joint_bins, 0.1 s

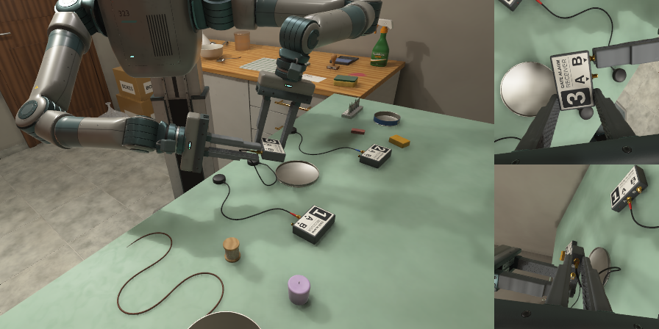R joints 60 0 -77 78 -73 32 29, 542 353 113, -13 95 -27, 21 -24 -95, 15. L joints 68 80 -69 123 -87 76 49, 477 391 103, 11 -27 -96, 12 -95 28, 54. Torso joints 760. Camera 1173 389 486, -84 -7 -54, -5 100 -6

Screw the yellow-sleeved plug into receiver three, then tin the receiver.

125 127 133 128 123 132 86 31 128 128 128 128 128 128 128 80 128
